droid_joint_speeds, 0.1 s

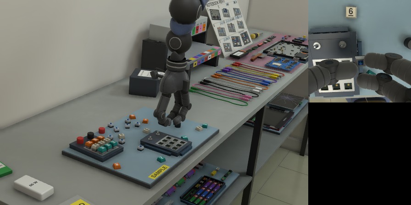R joints 110 10 -123 115 -56 6 -72, 620 52 67, 1 0 -100, -13 -99 0, 3, tips 0 -15 158, 15 15 161, -15 7 158. Torso joints 684. Base. Camera 38 1236 654, 44 -82 -37, -86 -50 7

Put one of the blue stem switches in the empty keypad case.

[-0.08, -0.15, 0.02, -0.01, 0.00, -0.08, -0.03, 1.00, 0.000, 0.000, 0.000, 0.000, 0.000, 0.000, 0.000, 0.000, 0.000, -0.001, 0.000, 0.000, 0.00]
